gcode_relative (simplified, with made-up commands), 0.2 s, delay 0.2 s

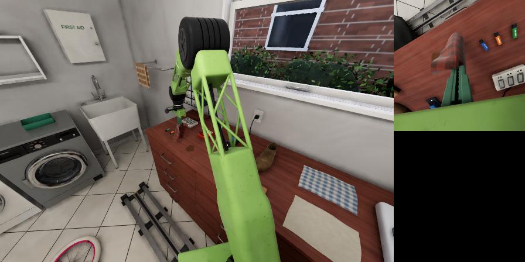R 852 159 165, 0 0 -100, 90 43 0, 2. Base. Head -10 35. Camera 26 179 675, 81 -14 -57, -17 -98 0

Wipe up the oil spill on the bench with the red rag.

G91 G1 X-22.0 Y-15.8 Z-23.3 A0.1 B0.3 C3.4 S5.2
